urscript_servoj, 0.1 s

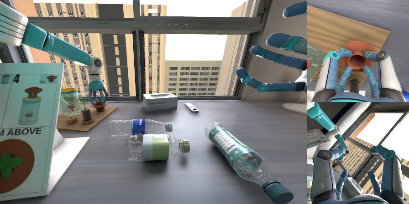R joints 27 12 -16 105 119 -52 23, 420 -9 287, 0 91 42, 100 0 1, 79, tips 0 -46 123, 46 0 123, 0 46 123, -46 0 123. L joints 73 81 -93 61 -69 70 -15, 472 616 64, -1 0 -100, 100 -10 -1, 38, tips 0 25 123, 28 0 123, 0 -26 123, -24 0 122. Torso joints 396. Base. Head 32 18. Camera 157 49 252, 81 50 -31, 53 -85 0
servoj([0.4717, 0.2092, -0.2797, 1.8289, 2.0849, -0.9078, 0.3959]) # right
rq_move(95) # right
set_thumb([0.000, -0.046, 0.123]) # right
set_index([0.046, 0.000, 0.123]) # right
set_middle([0.000, 0.046, 0.123]) # right
set_ring([-0.046, 0.000, 0.123]) # right
servoj([1.2693, 1.4077, -1.6227, 1.0627, -1.2048, 1.2207, -0.2549]) # left
rq_move(179) # left
set_thumb([0.000, 0.025, 0.123]) # left
set_index([0.028, 0.000, 0.123]) # left
set_middle([0.000, -0.026, 0.123]) # left
set_ring([-0.024, 0.000, 0.122]) # left
set_torso([0.396])
set_base([0.000, 0.000, 0.0000])
set_head([0.5566, 0.3159])

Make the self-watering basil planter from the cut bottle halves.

servoj([0.4713, 0.2095, -0.2795, 1.8299, 2.0849, -0.9078, 0.3961]) # right
set_index([0.047, 0.000, 0.123]) # right
set_ring([-0.047, 0.000, 0.123]) # right
servoj([1.2862, 1.4212, -1.6190, 1.0758, -1.2103, 1.2393, -0.2481]) # left
rq_move(209) # left
set_thumb([0.000, 0.015, 0.120]) # left
set_index([0.014, 0.000, 0.119]) # left
set_middle([0.000, -0.014, 0.119]) # left
set_ring([-0.015, 0.000, 0.118]) # left
set_head([0.5547, 0.3159])
